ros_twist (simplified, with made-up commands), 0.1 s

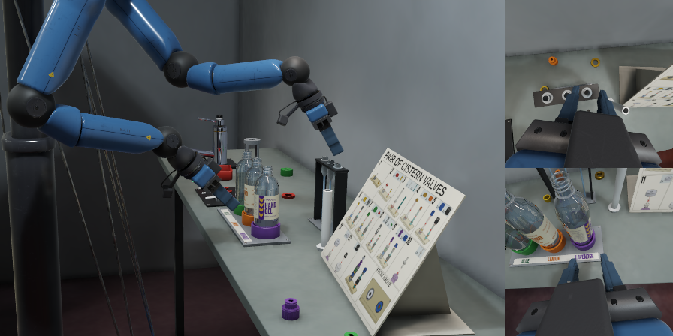R 353 -170 931, 70 6 -71, 9 -100 0, 44. L 638 -155 1053, 48 -15 -87, -29 -96 0, 36. Base. Camera -9 -1713 1383, 26 94 -23, 97 -26 2

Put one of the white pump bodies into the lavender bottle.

right_twist: {linear: {x: 0.000, y: 0.000, z: 0.000}, angular: {x: 0.00, y: 0.00, z: 0.00}}
right_gripper: {position: 0.044}
left_twist: {linear: {x: 0.032, y: -0.003, z: 0.005}, angular: {x: 0.00, y: -0.01, z: 0.06}}
left_gripper: {position: 0.036}
cmd_vel: {linear: {x: 0.000, y: 0.000}, angular: {z: 0.00}}
